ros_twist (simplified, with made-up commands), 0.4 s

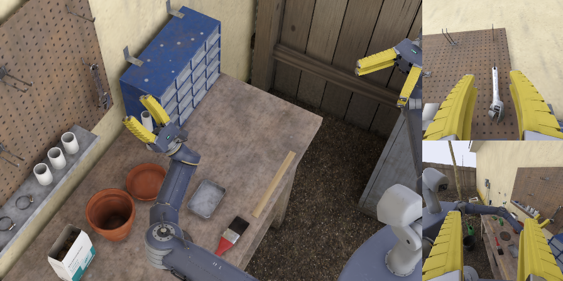R 357 -231 636, -4 100 -9, 100 4 -1, 110. L 831 212 400, 60 27 75, 37 -93 4, 67. Camera -100 643 1757, 44 -33 -84, -61 -79 0

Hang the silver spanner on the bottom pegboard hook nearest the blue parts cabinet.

finished: true
